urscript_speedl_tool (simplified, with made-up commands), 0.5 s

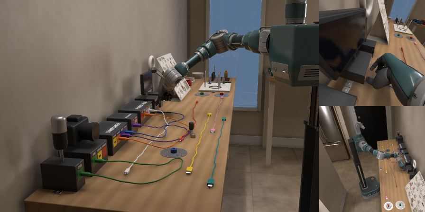R -13 397 1790, -46 87 16, 28 -3 96, 11, tips 15 28 124, 15 66 125, 6 42 79, -10 41 64, -22 39 57. Base. Camera 454, 0 23 97, 100 2 0

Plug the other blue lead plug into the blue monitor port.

speedl(in_tool([0.009, 0.001, -0.017, 0.00, 0.00, 0.00]), a=5)
rq_move(222)
set_thumb([0.000, 0.000, 0.000])
set_index([0.000, 0.000, 0.000])
set_middle([0.000, 0.003, -0.009])
set_ring([0.000, -0.003, 0.002])
set_little([0.000, 0.000, 0.000])
set_base([0.000, 0.000, 0.000])
